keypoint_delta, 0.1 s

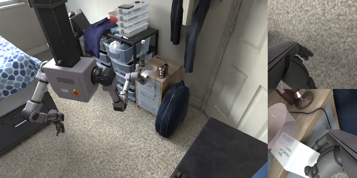R 47 1019 1373, -13 49 86, 82 55 -18, 19, tips 15 29 124, 22 64 125, 5 63 125, -11 40 66, -27 37 60. L -761 1311 936, -5 75 -66, 2 -66 -75, 96, tips 15 12 123, 26 -105 124, 5 -106 125, -16 -106 122, -40 -102 103. Base. Camera 1579, -3 64 76, 100 4 0

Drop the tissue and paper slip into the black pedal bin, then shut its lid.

R496499495517485510494488506t500503500i500495500m500495500r500500500l500500500 L500500500
